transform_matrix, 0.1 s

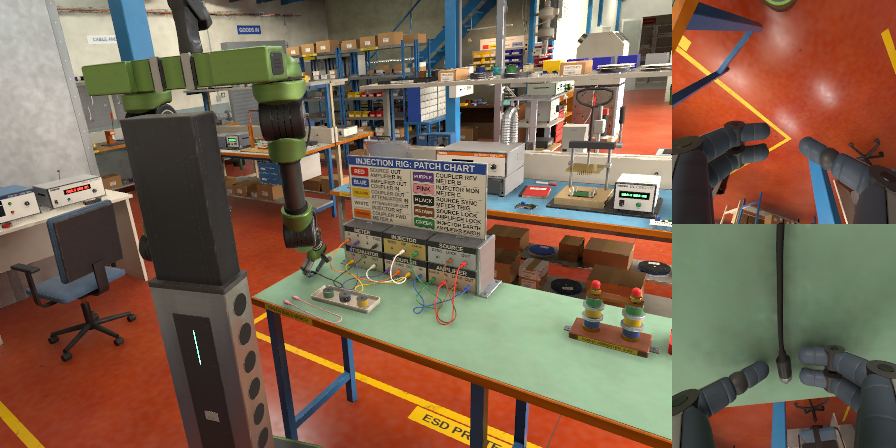R 556 -35 3, 10 26 -96, -93 36 0, 27, tips 0 -23 130, 12 22 130, -12 22 130. L 372 319 135, 25 11 -96, -42 91 0, 27, tips 0 23 129, 12 -21 131, -12 -21 131. Base. Camera -1069 -805 838, 88 35 -33, 34 -94 -9
right matrix: -0.344 -0.934 0.097 0.556 -0.897 0.357 0.260 -0.035 -0.278 0.002 -0.961 0.003; gripper: 0.027; thumb: 0.000 -0.023 0.130; index: 0.012 0.022 0.130; middle: -0.012 0.022 0.130
left matrix: -0.871 -0.422 0.251 0.372 -0.406 0.907 0.114 0.319 -0.275 -0.003 -0.961 0.135; gripper: 0.027; thumb: 0.000 0.023 0.129; index: 0.012 -0.021 0.131; middle: -0.012 -0.021 0.131
base: 0.000 0.000 0.000

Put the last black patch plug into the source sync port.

right matrix: -0.344 -0.934 0.097 0.556 -0.897 0.357 0.260 -0.035 -0.278 0.002 -0.961 0.000; index: 0.012 0.022 0.131
left thumb: 0.000 0.023 0.130
